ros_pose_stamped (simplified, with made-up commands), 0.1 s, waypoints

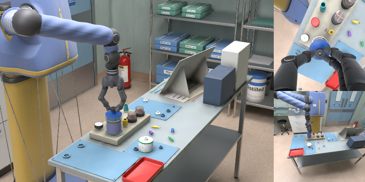R 665 -217 148, -1 0 -100, 89 45 -1, 24, tips 0 -24 176, 15 22 178, -15 22 178. Base. Camera 1766 -1875 1052, -46 80 -38, 87 50 0
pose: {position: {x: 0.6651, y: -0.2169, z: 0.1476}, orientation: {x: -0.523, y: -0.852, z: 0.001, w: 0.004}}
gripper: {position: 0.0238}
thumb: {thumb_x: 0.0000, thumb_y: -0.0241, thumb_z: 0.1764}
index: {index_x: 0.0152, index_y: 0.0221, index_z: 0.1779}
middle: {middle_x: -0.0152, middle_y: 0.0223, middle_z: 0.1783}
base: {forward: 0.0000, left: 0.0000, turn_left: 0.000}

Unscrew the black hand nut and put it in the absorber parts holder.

pose: {position: {x: 0.6652, y: -0.2173, z: 0.1479}, orientation: {x: -0.426, y: -0.905, z: 0.001, w: 0.004}}
gripper: {position: 0.0072}
thumb: {thumb_x: 0.0000, thumb_y: -0.0033, thumb_z: 0.1677}
index: {index_x: 0.0152, index_y: 0.0082, index_z: 0.1726}
middle: {middle_x: -0.0152, middle_y: 0.0069, middle_z: 0.1721}
base: {forward: -0.0003, left: -0.0007, turn_left: 0.000}
